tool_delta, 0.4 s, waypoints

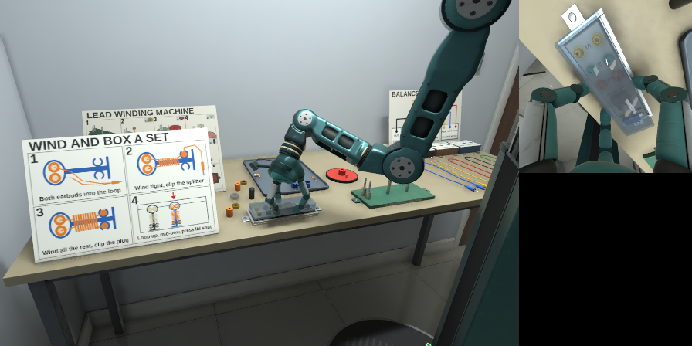R 76 432 747, 0 100 0, 70 0 71, 61, tips 0 -33 150, 46 26 152, -27 15 149. Base. Camera 468, 0 40 92, 100 -1 0

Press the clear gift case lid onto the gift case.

R500502502499502500484t500507498i469482492m511494496 B500500500
